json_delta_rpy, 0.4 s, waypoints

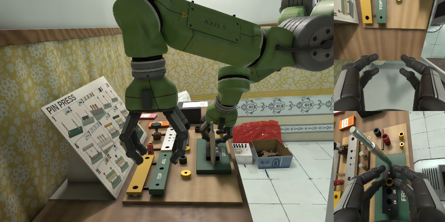R 363 -37 71, 20 -52 -83, -97 0 -23, 14, tips 18 -15 147, 18 15 146, -18 15 147, -18 -16 147. L 484 322 196, 0 0 -100, -100 0 0, 50, tips 18 33 147, 18 -33 146, -18 -33 146, -18 33 146. Base. Camera 393 753 420, 14 -94 -31, -99 -12 -9

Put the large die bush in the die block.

{"right": {"position": {"x": 7.9, "y": 1.0, "z": -4.0}, "rotation": {"roll": 0.2, "pitch": 11.1, "yaw": -0.1}, "thumb": {"thumb_x": 0.0, "thumb_y": -0.1, "thumb_z": 0.0}, "index": {"index_x": 0.0, "index_y": 0.0, "index_z": 0.5}, "middle": {"middle_x": 0.0, "middle_y": -4.4, "middle_z": -1.0}, "ring": {"ring_x": 0.0, "ring_y": 5.9, "ring_z": -1.9}}, "left": {"position": {"x": 0.5, "y": -0.1, "z": -0.1}, "thumb": {"thumb_x": 0.0, "thumb_y": -0.2, "thumb_z": 0.0}, "index": {"index_x": 0.0, "index_y": -0.1, "index_z": 0.0}, "middle": {"middle_x": 0.0, "middle_y": -0.1, "middle_z": -0.1}, "ring": {"ring_x": 0.0, "ring_y": 0.1, "ring_z": -0.1}}, "base": {"forward": -0.2, "left": 0.1, "turn_left": 0.0}}
